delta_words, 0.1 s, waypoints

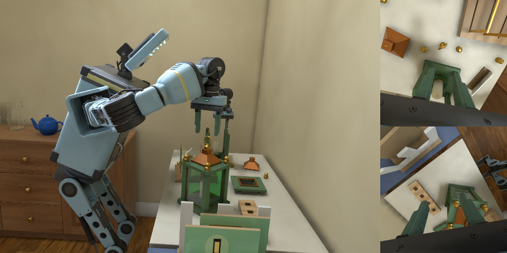R 69 233 913, 0 100 0, -92 1 39, 56. L 205 390 1551, 0 100 0, -100 0 -1, 32. Base. Camera 622, 1 24 97, 100 -5 0

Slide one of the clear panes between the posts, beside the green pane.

R down 1 near 1 tipaway 0 L left 50 down 20 near 130 ccw 3 B500500500
